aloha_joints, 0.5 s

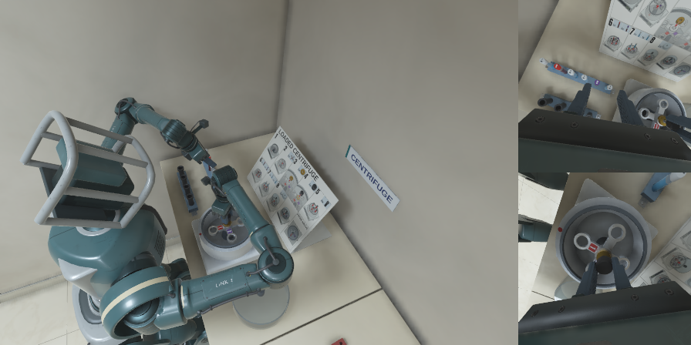R joints 96 19 -85 109 -82 95 -35, 367 -12 178, -1 1 -100, 82 57 0, 27. L joints 98 58 -74 133 -100 96 73, 409 201 251, 49 0 -87, 0 -100 1, 48. Torso joints 351. Base. Camera 130 -538 1050, 38 55 -75, 84 -53 3
[1.713, 1.013, -1.294, 2.325, -1.740, 1.668, 1.281, 0.44, 1.667, 0.335, -1.476, 1.895, -1.438, 1.653, -0.604, 0.24, 0.351, 0.000, 0.000, 0.000]

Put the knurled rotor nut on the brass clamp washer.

[1.713, 1.013, -1.294, 2.325, -1.740, 1.668, 1.281, 0.44, 1.661, 0.335, -1.481, 1.900, -1.445, 1.648, -0.597, 0.00, 0.351, 0.000, 0.000, 0.000]
